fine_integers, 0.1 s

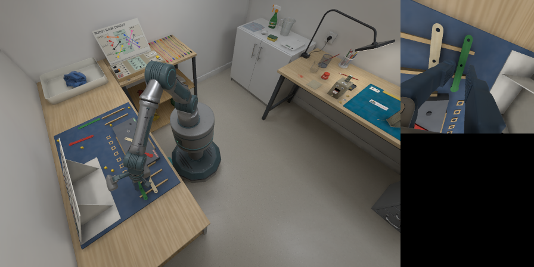R 535 298 900, 30 0 -96, 96 0 30, 26. Base. Camera 399 710 1778, -31 -47 -83, -82 58 -2
53531,29842,89972,20595,20634,3156,2603,0,0,0

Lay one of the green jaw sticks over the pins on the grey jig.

53780,29806,88415,20682,20543,3103,2603,7,1,0
